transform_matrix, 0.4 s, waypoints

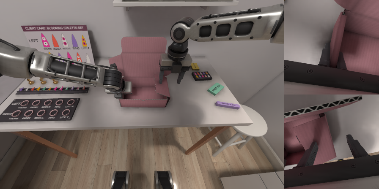R 483 -126 111, -1 0 -100, -1 -100 0, 71. L 491 98 20, 49 -1 -87, 0 -100 0, 9. Base. Head 0 50. Camera 116 0 452, 64 0 -77, 0 -100 0
right matrix: 1.000 -0.012 -0.006 0.483 -0.012 -1.000 0.000 -0.126 -0.006 0.000 -1.000 0.111; gripper: 0.071
left matrix: 0.874 -0.005 0.487 0.491 -0.002 -1.000 -0.007 0.098 0.487 0.005 -0.874 0.020; gripper: 0.009
base: 0.000 0.000 0.000
head: -0.001 0.874

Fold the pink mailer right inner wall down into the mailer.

right matrix: 0.989 -0.014 0.150 0.487 -0.014 -1.000 0.000 -0.096 0.150 -0.002 -0.989 0.073
left matrix: 0.866 -0.006 0.501 0.490 -0.005 -1.000 -0.004 0.099 0.501 0.001 -0.866 0.015; gripper: 0.007
head: -0.001 0.873
